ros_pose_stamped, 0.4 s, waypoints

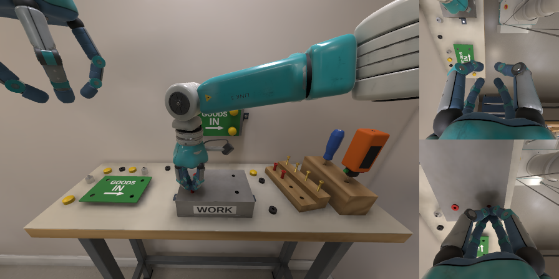R 450 46 87, -1 2 -100, -70 71 2, 0, tips 0 -6 124, 8 0 124, 0 7 124, -7 0 124. L 357 188 329, 1 -1 -100, -71 -70 0, 30, tips 0 22 123, 22 0 123, 0 -22 123, -22 0 123. Base. Head 0 25. Camera 167 0 348, 91 0 -42, 0 -100 0
right_pose: {position: {x: 0.4498, y: 0.0464, z: 0.0874}, orientation: {x: 0.379, y: -0.925, z: -0.009, w: 0.001}}
right_gripper: {position: 0.0002}
right_thumb: {thumb_x: 0.0000, thumb_y: -0.0064, thumb_z: 0.1237}
right_index: {index_x: 0.0077, index_y: 0.0000, index_z: 0.1242}
right_middle: {middle_x: 0.0000, middle_y: 0.0072, middle_z: 0.1240}
right_ring: {ring_x: -0.0074, ring_y: 0.0000, ring_z: 0.1243}
left_pose: {position: {x: 0.3573, y: 0.1885, z: 0.3292}, orientation: {x: 0.922, y: -0.386, z: 0.004, w: 0.001}}
left_gripper: {position: 0.0299}
left_thumb: {thumb_x: 0.0000, thumb_y: 0.0217, thumb_z: 0.1234}
left_index: {index_x: 0.0217, index_y: 0.0000, index_z: 0.1229}
left_middle: {middle_x: 0.0000, middle_y: -0.0216, middle_z: 0.1230}
left_ring: {ring_x: -0.0217, ring_y: 0.0000, ring_z: 0.1229}
base: {forward: 0.0000, left: 0.0000, turn_left: 0.000}
head: {pan: 0.000, tilt: 0.436}

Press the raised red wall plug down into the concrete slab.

right_pose: {position: {x: 0.4493, y: 0.0464, z: 0.0647}, orientation: {x: 0.379, y: -0.925, z: -0.009, w: 0.003}}
right_gripper: {position: 0.0000}
right_thumb: {thumb_x: 0.0000, thumb_y: 0.0046, thumb_z: 0.1179}
right_index: {index_x: -0.0101, index_y: 0.0000, index_z: 0.1143}
right_middle: {middle_x: 0.0000, middle_y: -0.0088, middle_z: 0.1140}
right_ring: {ring_x: 0.0104, ring_y: 0.0000, ring_z: 0.1144}
left_pose: {position: {x: 0.3586, y: 0.1887, z: 0.3288}, orientation: {x: 0.923, y: -0.385, z: 0.005, w: 0.000}}
left_gripper: {position: 0.0295}
left_index: {index_x: 0.0220, index_y: 0.0000, index_z: 0.1230}
left_middle: {middle_x: 0.0000, middle_y: -0.0213, middle_z: 0.1231}
left_ring: {ring_x: -0.0220, ring_y: 0.0000, ring_z: 0.1230}
base: {forward: 0.0003, left: 0.0000, turn_left: 0.000}
head: {pan: -0.001, tilt: 0.436}
